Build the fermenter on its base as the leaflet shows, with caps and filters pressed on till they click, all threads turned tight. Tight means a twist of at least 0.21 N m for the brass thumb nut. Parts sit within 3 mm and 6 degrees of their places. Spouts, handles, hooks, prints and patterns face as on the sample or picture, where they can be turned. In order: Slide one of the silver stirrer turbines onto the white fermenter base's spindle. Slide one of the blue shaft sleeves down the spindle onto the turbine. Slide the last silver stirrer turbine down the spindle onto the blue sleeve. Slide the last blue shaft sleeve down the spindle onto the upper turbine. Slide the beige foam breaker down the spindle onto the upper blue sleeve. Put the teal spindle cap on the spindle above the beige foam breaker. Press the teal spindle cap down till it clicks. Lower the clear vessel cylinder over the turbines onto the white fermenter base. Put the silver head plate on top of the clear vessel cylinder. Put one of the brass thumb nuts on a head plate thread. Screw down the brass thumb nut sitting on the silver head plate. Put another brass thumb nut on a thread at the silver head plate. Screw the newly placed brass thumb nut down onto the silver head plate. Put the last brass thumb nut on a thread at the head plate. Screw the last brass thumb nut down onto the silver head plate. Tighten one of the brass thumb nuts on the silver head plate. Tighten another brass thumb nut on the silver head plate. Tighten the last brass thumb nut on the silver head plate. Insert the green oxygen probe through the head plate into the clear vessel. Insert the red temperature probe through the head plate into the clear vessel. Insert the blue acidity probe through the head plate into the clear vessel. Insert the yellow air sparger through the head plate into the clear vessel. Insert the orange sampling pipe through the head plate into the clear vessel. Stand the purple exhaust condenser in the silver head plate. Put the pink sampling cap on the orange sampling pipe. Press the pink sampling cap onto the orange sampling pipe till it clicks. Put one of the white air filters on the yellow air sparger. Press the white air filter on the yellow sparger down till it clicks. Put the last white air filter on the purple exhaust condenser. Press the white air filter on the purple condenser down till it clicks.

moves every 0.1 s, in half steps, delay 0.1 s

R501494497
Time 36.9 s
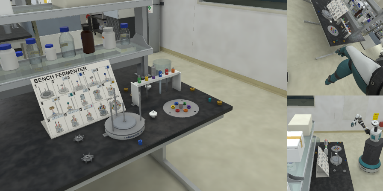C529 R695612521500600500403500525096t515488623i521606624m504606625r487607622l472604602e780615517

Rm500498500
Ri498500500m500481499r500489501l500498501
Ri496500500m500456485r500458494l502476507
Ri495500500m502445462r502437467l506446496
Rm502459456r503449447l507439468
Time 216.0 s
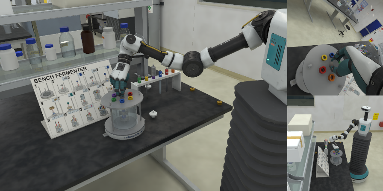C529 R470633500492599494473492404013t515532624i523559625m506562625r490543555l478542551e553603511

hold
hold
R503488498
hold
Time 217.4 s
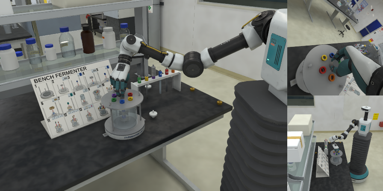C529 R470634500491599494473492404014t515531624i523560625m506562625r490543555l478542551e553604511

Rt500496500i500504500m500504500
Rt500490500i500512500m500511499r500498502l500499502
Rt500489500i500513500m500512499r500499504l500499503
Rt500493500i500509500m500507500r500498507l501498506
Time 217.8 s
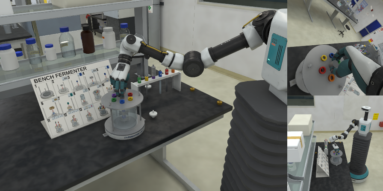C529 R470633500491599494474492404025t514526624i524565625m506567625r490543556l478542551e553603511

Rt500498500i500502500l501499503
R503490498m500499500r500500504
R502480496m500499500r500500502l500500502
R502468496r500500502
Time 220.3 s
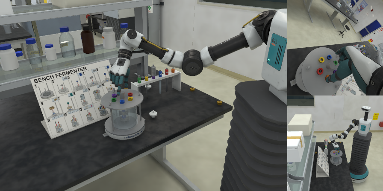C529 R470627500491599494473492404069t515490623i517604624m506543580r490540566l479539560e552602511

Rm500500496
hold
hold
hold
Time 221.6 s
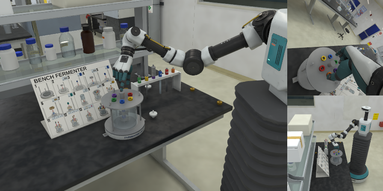C529 R475625506487599489481487403048t515505625i515592626m506543575r490540566l479539560e558605522

R569516582496476512500t500511500i500488500
R569530582502476511500t500504500i500490500
R568540578505478509500t500502500i500495500
R566552570512478504500t500498500i500499500
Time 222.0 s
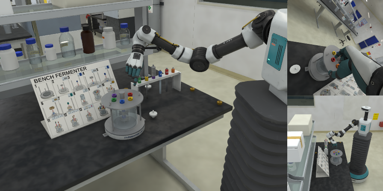C529 R488629523481597486498485401031t515515625i515578626m506543575r490540566l479539560e570607538

R566560563516480504500t500507499i500493499m500500498r500500499l500500499
R565566557520482502500t500502500i500499500m500500499r500501500l501500500
R568570554520484502500t500508499i501491499m500500499r500500499l500500499
R572570552520484502500t500499500i500502500m500500501r500500501l500500501
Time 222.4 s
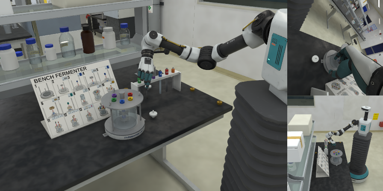C529 R501642536480598494511496401026t515518624i515575625m506543574r490540566l479539559e582609546

R576564552517482501500
R581558552513478499500
R585552551508476498500
R589544551504472495500
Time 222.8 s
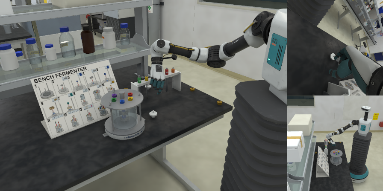C529 R516655547480598502525507403027t515517624i515576625m506543574r490540567l479539560e595608555

R593534553500470493500
R595524552494470490500
R598514553489472486500
R602506553486474485500
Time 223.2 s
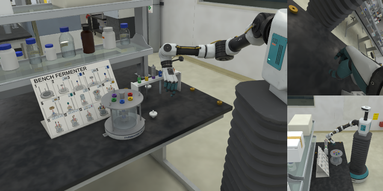C529 R532662556484599498541505409027t515517624i515576625m506543574r490540567l479539560e603603561

R602500553484480486500
R599494555484488486500
R594492558484498486500
R585494570487510487500r500500499
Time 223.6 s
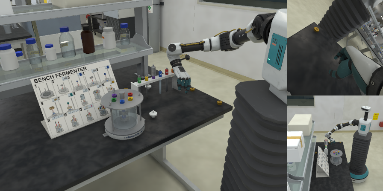C529 R555663568495599485554490416027t515517624i515576625m506543574r490540567l479539560e611590570

R571500578493522488500
R548508576504532491500
R532514567512536493500
R518516557517534497500
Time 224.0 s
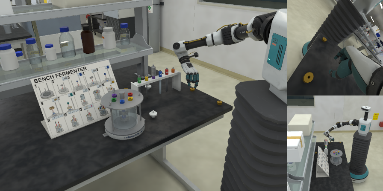C529 R567664582499598481542483411027t515517624i515576625m506543574r490540566l479539560e612586571

R510516548520532497500
R504516537518530496500
R502518529517526497500
R498520520512518497500
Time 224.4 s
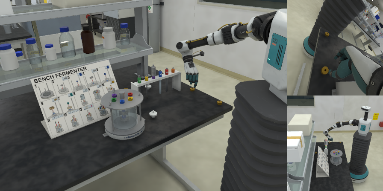C529 R569669594499600494517494402027t515517624i515576625m506543574r490540566l479539560e612586571

R497516511511512498500
R497508502506508499500
hold
hold
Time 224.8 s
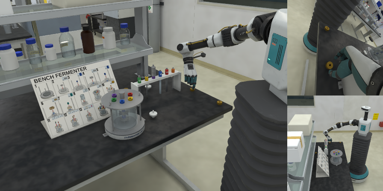C529 R569672597500600500509500400027t515517624i515576625m506543574r490540566l479539560e612589570

hold
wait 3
R501494495
hold
hold
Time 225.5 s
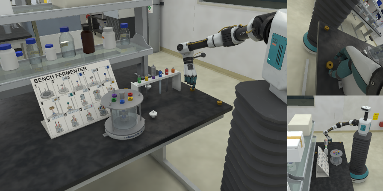C529 R569672597500600500509500400027t515517624i515576625m506543574r490540566l479539560e612589570

hold
R505502497
R511510498
R511516498
R505516497
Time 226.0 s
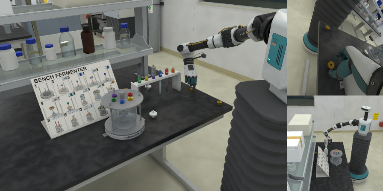C529 R570674598500600500509500400027t515517624i515576625m506543574r490540566l479539560e612590570

R502516496
R501514495
hold
hold
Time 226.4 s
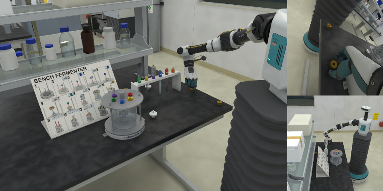C529 R570678598500600500509500400027t515517624i515576625m506543574r490540566l479539560e610595567

hold
Rt500505500i500496500
hold
Rt500505500i500496500
Rt500504500i500496500
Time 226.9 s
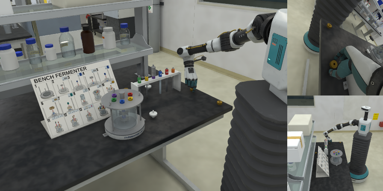C529 R570678598500600500509500400022t515521624i515573625m506543574r490540566l479539560e610595567

Rt500504500i500496500
Rt500504500i500496500
Rt500504500i500496500
Rt499504500i499496500
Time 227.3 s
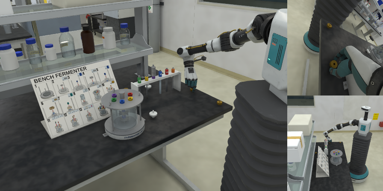C529 R570678598500600500509500400016t516525624i516569625m506543574r490540566l479539560e610595567

Rt499504500i499496500
Rt500502499i500498499
R501496495t501508498i501492498m500500498r500500498l500500498
Rt502515496i502486496m500500497r500500497l501500497
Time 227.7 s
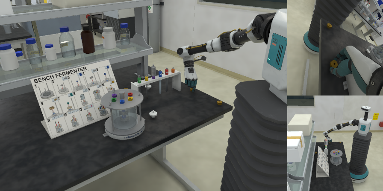C529 R570678598500600500509500400013t515527624i515567625m506543574r490540566l479539560e610595567

R501492495t502517495i503484495m500500497r500500497
R502474496t502517495m500500497r500500497l501501497
R501454495500498500500i502484495m500500497r500500497
R503446482496490498500m500500497r500500497l500500498
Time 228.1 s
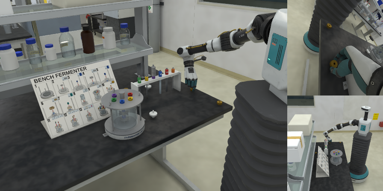C529 R570676598500600500509500400011t515529624i516566625m506543570r490540562l479540556e612591569

R505450466491482494500m500500497r500500497l500500498
R502456450487474489500
R495460438486468488500m500500497r500501497l500501498
R478462422487466489500
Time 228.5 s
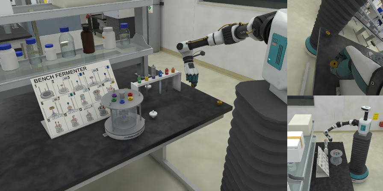C529 R570667591505600494523493403011t515528624i515566625m506543567r490540559l479540554e613585571

R464462410493470492500m500500497l500501498
R444464408499478498500
R430464412504488502500m500501498r499501499
R420466415507500508500
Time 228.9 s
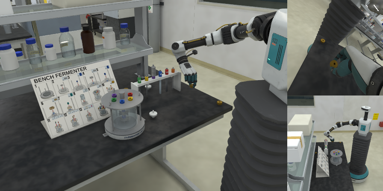C529 R562660574511599492540488409011t515528624i515566625m506543564r490541557l478541552e611588570

R416464420508508509500
R416464423508514509500m500501499r500502499l500501499
R414462424507518508500
R416460423506522506500
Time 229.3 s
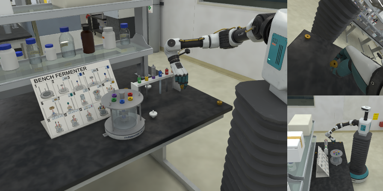C529 R545654559505600497535496406012t515528624i515566625m506545563r490543556l478542551e605595566

R418458423504526507500
R421456424503530505500
R421454424503534505500
R423452423502536503500
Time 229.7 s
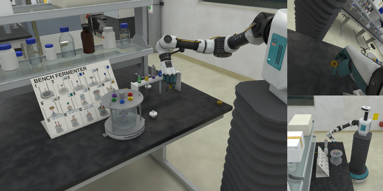C529 R528646544501600500517500401012t515528624i515566625m506545562r490543556l478542551e597603559

R424450422502538503500
R426448421500540504500
R429448422499542503500
R433450424499542503500
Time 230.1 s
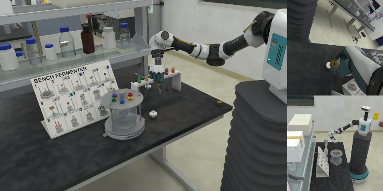C529 R512637529499600501491501400012t515528624i515566625m506545562r490543556l478542551e586610549

R436452426499542503500
R439458430499540503500
R441462433498540501500
R449476440498536501500
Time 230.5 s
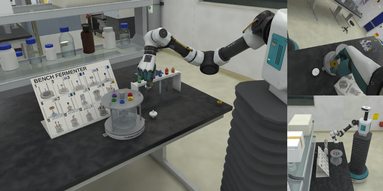C529 R499628515499600500463500407012t515528624i515566625m506545562r490543556l478542551e575615534

R456488447500532500500
R466504460502524499500
R476514472501516497500
R489514486
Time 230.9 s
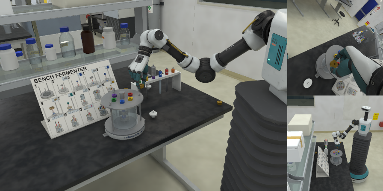C529 R490627506500600500445500416012t515528624i515566625m506545562r490543556l478542551e570618522

hold
R503498498501500502500
hold
hold
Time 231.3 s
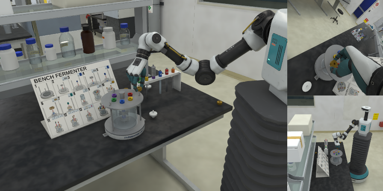C529 R489629505500600500443500418012t515528624i515566625m506545562r490543556l478542551e570618521

hold
R502498499
R503502501
R504502502
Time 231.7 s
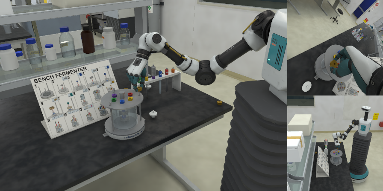C529 R489629505500600500443500418012t515528624i515566625m506545562r490543556l478542551e570619521

R505504501
R503504498
R502506496
R502506496
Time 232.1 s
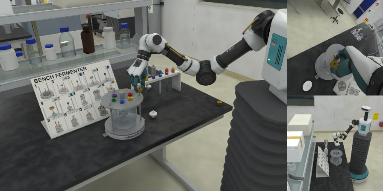C529 R490631505500600500443500418012t515528624i515566625m506545562r490543556l478542551e571619521

R502506499
R502506499
R502506499
R503508498
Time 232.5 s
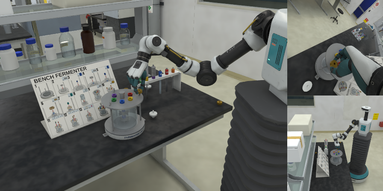C529 R490633505500600500443500418012t515528624i515566625m506545562r490543556l478542551e571620521

R503506498
R503506498
R502504496
hold
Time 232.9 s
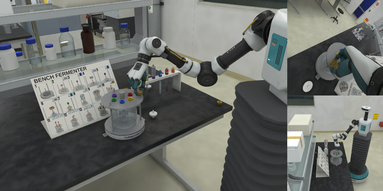C529 R490635505500600500443500418012t515528624i515566625m506545562r490543556l478542551e572620520

hold
R502496499
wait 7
Rt500512497i502489497
Rt500503499i501497499
Rt500499500i500501500
Rt500497500i500503500
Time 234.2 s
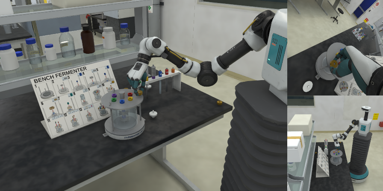C529 R490635505500600500443500418014t515527624i515568625m506545562r490543556l478542551e572620521

Rt500494500i499505500m500500501
Rt500480500i500519500m500499505r500499502l500499501
Rt500474500i500524500m500499506r500498506l501498505
Rt500480500m500500506r500498504l500498504
Rm500500506r500498506l501498506
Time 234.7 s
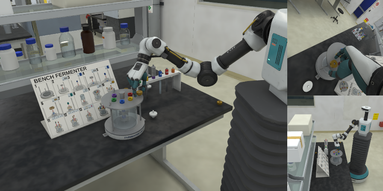C529 R490635505500600500443500418039t515510625i515585625m506544566r490542558l478541552e572620521

Ri500502500m500500505r500499505
Rm500499504l501500504
Ri500502500
Rr500500501l500500501
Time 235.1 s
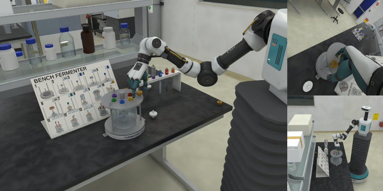C529 R490635505500600500443500418053t515500624i515592625m506543574r490540565l479539559e572620521

R503498498i500502500r500500501
R505498501
R507498503
R506498506
R506496506
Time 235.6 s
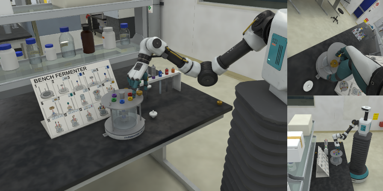C529 R490635506500600500443500418053t515500624i515594625m506543574r490540566l478539559e573620522

R508496505i500499500
R508494505
R508496505
R508496505
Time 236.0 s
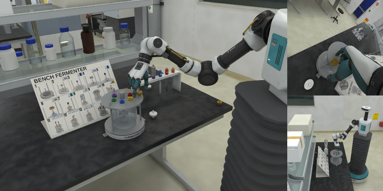C529 R491635507500600500443500418053t515500624i515593625m506543574r490540566l478539559e574620524

R508496505
R508494505
R505494504
R505496504
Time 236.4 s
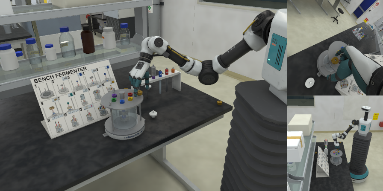C529 R492635509500600500443500418053t515500624i515593625m506543574r490540566l478539559e575620525

R505496504
R507496503
R505496501
R504496500
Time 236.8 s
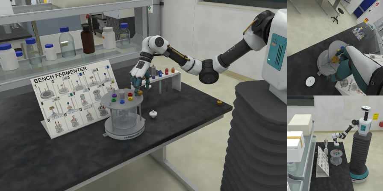C529 R493634510500600500443500418053t515500624i515593625m506543574r490540566l478539559e575620527

hold
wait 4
R503498501
hold
hold
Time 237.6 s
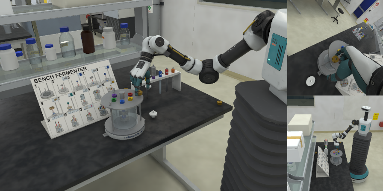C529 R493634510500600500443500418053t515500624i515593625m506543574r490540566l478539559e576620527

hold
R503496512
R504496526
R502496529
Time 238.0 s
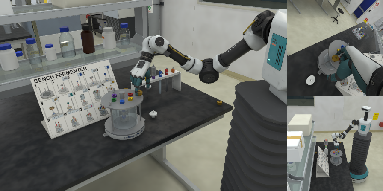C529 R493634512500600500444500417055t515500624i516597625m506543574r490540566l478539559e576619529

R501496525
R502496522i499492502
R507496519i500490502
R514496515i501489502
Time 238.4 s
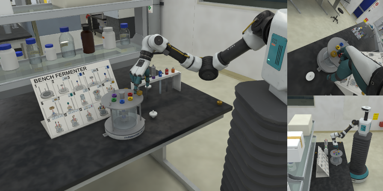C529 R492634516500600500443500418056t515500624i514600624m506543574r490540566l478539559e576617532

R519498512i502489502
R522498505i503490502
R525498499
R524498493
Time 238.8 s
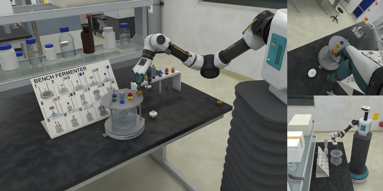C529 R496635519500600500443500418050t515500624i515587626m506543574r490540566l478539559e580617537

R522496489i500503499
R518496487i499506499
R517496485i499507499
R512498481i500507499
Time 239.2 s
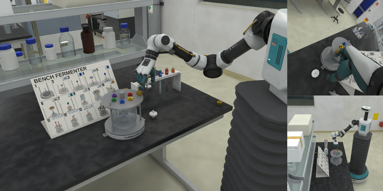C529 R500635517500600501443500418051t515500624i515589626m506543574r490540566l478539559e584618538

R508498479i500507499
R503496477i500507499
R496496479i500508499
R490496480i500509499
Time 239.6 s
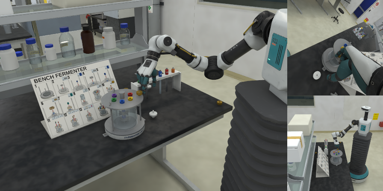C529 R501635514500600500443500418051t515500624i515590626m506543574r490540566l478539559e584620536

R485496483i500509498
R481496488
R480496494i498506498
R479496501
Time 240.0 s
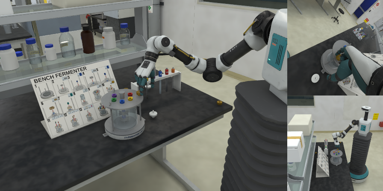C529 R498635511500600500444500417055t515500624i517597625m506543574r490540566l478539559e580620532

R479496508500502500500i497501500
R479496512i497498500
R483496515i497495501
R488496519i497493501
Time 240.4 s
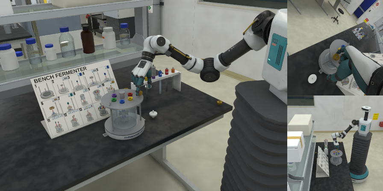C529 R494635513500600500444500417057t515500624i515601624m506543574r490540566l478539559e577619530

R495496522i498492502
R502498522i499490502
R507498519i501489502
R512498516i502489502
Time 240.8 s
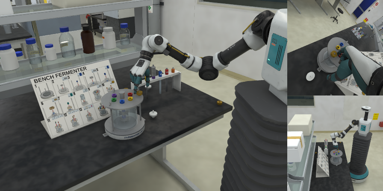C529 R493635517500600500443500418055t515500624i512598624m506543574r490540566l478539559e577617533

R517498513i503489502
R522498505
R524498502i503495501
R525498494i503498500
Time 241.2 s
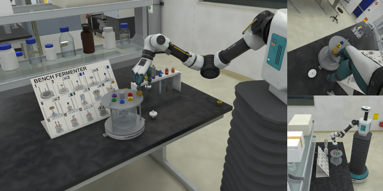C529 R496635519500600500443500418050t515500624i514587626m506543574r490540566l478539559e580617537

R523498491i503501500
R518496487i501505499
R517496485i499506499
R512498481i499506499
